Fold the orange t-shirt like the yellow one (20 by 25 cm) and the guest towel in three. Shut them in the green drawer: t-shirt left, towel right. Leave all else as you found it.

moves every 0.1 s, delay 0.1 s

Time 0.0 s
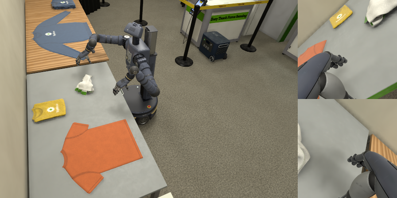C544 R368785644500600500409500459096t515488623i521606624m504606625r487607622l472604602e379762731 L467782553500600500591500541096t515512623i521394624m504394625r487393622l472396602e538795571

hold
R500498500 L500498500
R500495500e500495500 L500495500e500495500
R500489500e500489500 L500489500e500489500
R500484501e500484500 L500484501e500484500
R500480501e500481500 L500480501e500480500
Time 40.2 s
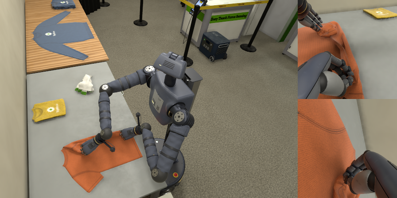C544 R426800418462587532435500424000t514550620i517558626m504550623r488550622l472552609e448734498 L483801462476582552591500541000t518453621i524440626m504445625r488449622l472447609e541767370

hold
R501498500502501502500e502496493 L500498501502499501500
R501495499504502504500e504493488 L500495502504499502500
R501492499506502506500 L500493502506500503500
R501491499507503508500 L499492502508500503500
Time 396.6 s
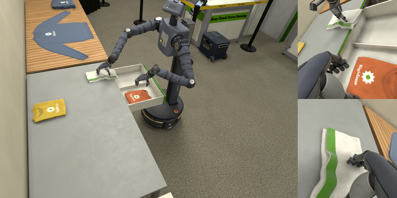C544 R415803631499600501400499503095t516492622i521599626m504605626r487607621l473602604e468727701 L510789587500600500596500473068t515494625i521412625m504411625r488411622l473411609e609761569

R503503504500494498500i500496501e495496508
R503503504500494498500i500495501m500501499
R503503504500493499500
R504503505500493499500m500501500
R505503506500494499500i500494501
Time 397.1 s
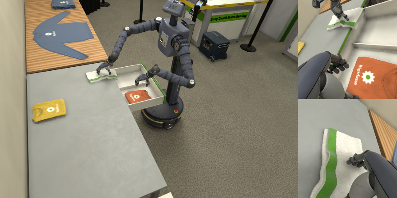C544 R416803633500600500400500492095t516491622i521598626m504605625r487607621l473602603e465725706 L510789587500600500596500473068t515494625i521412625m504411625r488411622l473411609e609761569

R505503506500494499500t499501500i500493502
R505503505500495499500m500501500
R504503504500496499500i500494501
R503503503i500495501
R502503502m499502500
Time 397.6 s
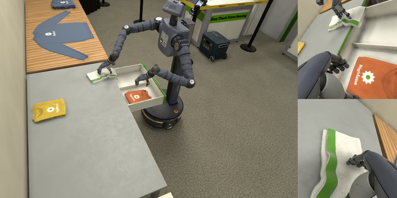C544 R418803635500600499401500484094t516492622i520596627m504606625r488607621l472602603e463724712 L510789587500600500596500473068t515494625i521412625m504411625r488411622l473411609e609761569

Ri500496500
Ri500497500
hold
Ri500496501
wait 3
Ri501496501
hold
hold
Rt501500500
hold
Ri500497500
hold
hold
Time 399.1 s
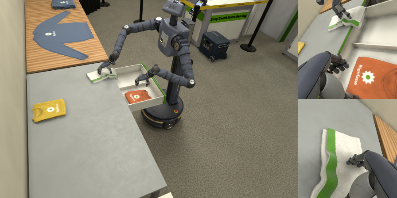C544 R418803635500600499401500484095t516492622i521597626m504606625r487607621l472603603e463724712 L510789587500600500596500473068t515494625i521412625m504411625r488411622l473411609e609761569

Ri500496501
Ri501497501
Ri501496501
hold
Ri500496501
hold
Rm499501501
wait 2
Rm499501500
Ri500497500
R501503501500499501500m499501499
R501502501500499503500
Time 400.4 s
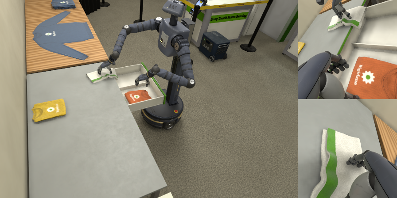C544 R418803635500600499401500483095t516492622i521597626m504606626r487607621l472603603e463724712 L510789587500600500596500473068t515494625i521412625m504411625r488411622l473411609e609761569

R502501501500500505500i501496501m499502499
R502499501499500506500i501496501
R501497500499499507500i500496501
R501495500499499509500i500498501m500499500
R501494501499499510500i500509498m501499500
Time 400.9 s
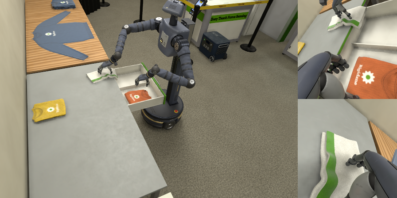C544 R419802635489599498402489482093t516492622i521592627m503608625r487607621l472603603e463724714 L510789587500600500596500473068t515494625i521412625m504411625r488411622l473411609e609761569

R502492501498498510500i500513497e498494502
R503490501498498509500
R506487502498497509500t500501501m500498501r500499500
R509483502498497509500t499499501m500498500
R511484503498497509500t499498501i500499500m500498500r500498500l499500500
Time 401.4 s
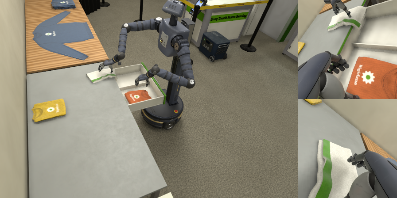C544 R420796635472596494407471479096t516492623i521605624m504606625r488606621l472603603e462721716 L510789587500600500596500473068t515494625i521412625m504411625r488411622l473411609e608761569

R512487504498496509500r500499500
R514492505497496509500t499500501i500498501m500499500r500498500
R515497506497497509500m500499500r500499500l500501500
R517501508498497509500t500502501i500498501m500497500r500498500l501500500e500504504
R519502509498496509500m500498500e500504505
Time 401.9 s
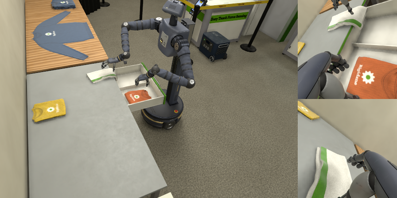C544 R427791638457589488414455475096t515490624i521603625m504604625r488604621l472602604e460720721 L510789587500600500596500473068t515494625i521412625m504411625r488411622l473411609e608761569

R521502510497496509500t500503501i500501500m500499500r500497500l500498501e500506506
R523503512497496509500t500509502i500497501m500499500e500508506
R523502512497497509500t500503500i500497500m500496500r500497500l500498501e500507505
R523502511496497508500i500498500e501509503
R521502510496497508500t499499499i500500499m500496500r500497500e502513504
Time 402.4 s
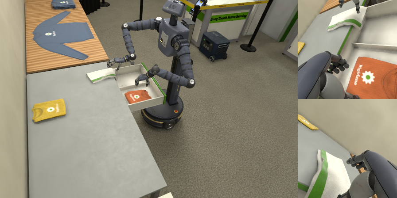C544 R437791643445581480424441472087t516498626i521599626m504601625r488600621l472600605e461723723 L510789587500600500596500473068t515494625i521412625m504411625r488411622l473411609e609761569

R519503510497497508500m500498500l500499501e503519508
R517505509498498507500t500502500i500504498m500498500r500497500e504523510
R515507508498498507500i500505498l500498501e505525511
R513511508497498506500t500508501i500504499m500497500r500498500l500498501e507527511
R513517508497498506500t500502500i500506498e509529511
